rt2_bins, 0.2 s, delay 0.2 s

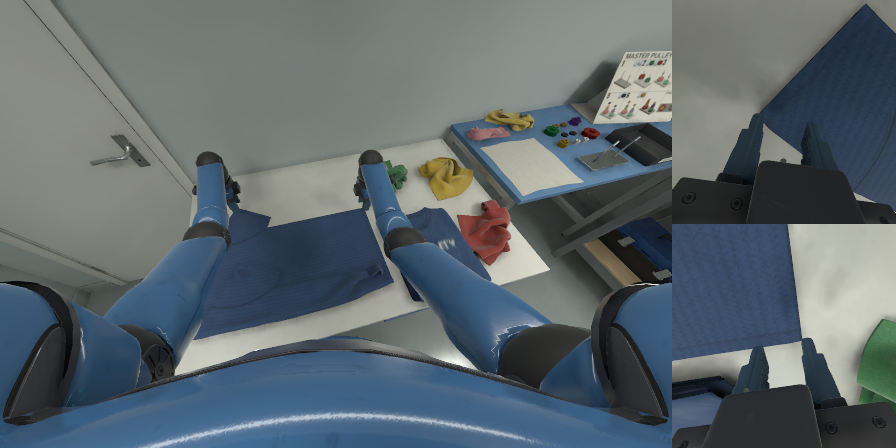R 664 -114 859, 0 0 -100, 97 26 0, 36. L 657 406 859, 0 0 -100, -97 -26 0, 40. Base. Head 0 57. Camera 101 0 1585, 54 0 -84, 0 -100 0

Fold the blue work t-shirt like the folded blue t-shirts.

0 128 128 128 128 128 128 158 128 128 128 128 128 128 146 128 128 128 128 128
